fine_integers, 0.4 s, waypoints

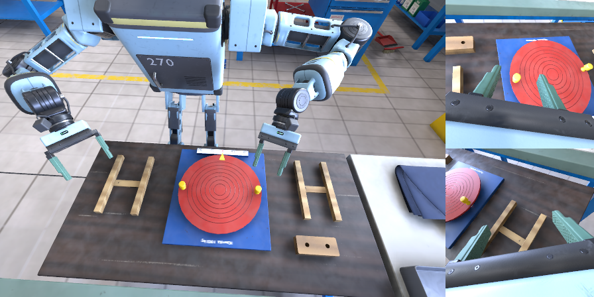R 499 -197 152, 57 51 -64, 66 -75 0, 110. L 467 335 151, 72 -26 -64, -35 -94 -1, 65. Base. Camera 773 209 670, -57 -2 -82, -6 100 2
49886,-19706,15243,-24344,-9240,-11294,11000,46715,33455,15102,26739,-4822,12619,6463,0,0,0

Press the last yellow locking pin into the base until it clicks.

done
